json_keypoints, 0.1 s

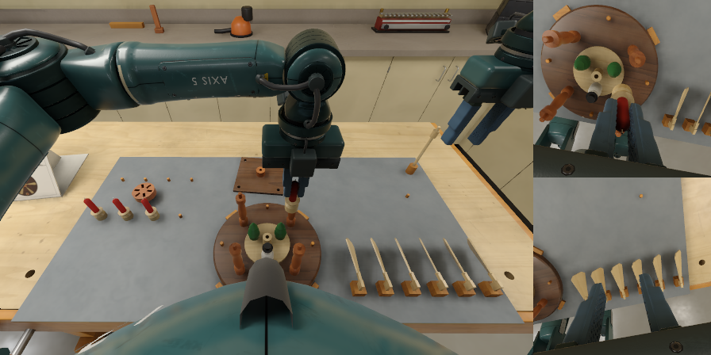R 420 -333 291, 0 0 -100, -1 -100 0, 36. L 367 -49 215, 0 1 -100, -1 -100 -1, 13. Base. Head 0 47. Camera 109 0 523, 68 0 -73, 0 -100 0
{"right": {"points": [420.1, -333.4, 410.6, 420.4, -305.2, 290.6, 420.0, -361.6, 290.6]}, "left": {"points": [367.7, -49.9, 335.2, 367.3, -65.3, 215.1, 367.5, -32.5, 215.4]}, "base": [0.0, 0.0, 0.000], "head": [-0.001, 0.821]}

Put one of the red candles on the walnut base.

{"right": {"points": [420.1, -333.4, 410.7, 420.4, -305.1, 290.7, 420.0, -361.6, 290.7]}, "left": {"points": [356.4, -87.1, 301.2, 356.3, -97.0, 181.2, 356.4, -76.6, 181.2]}}
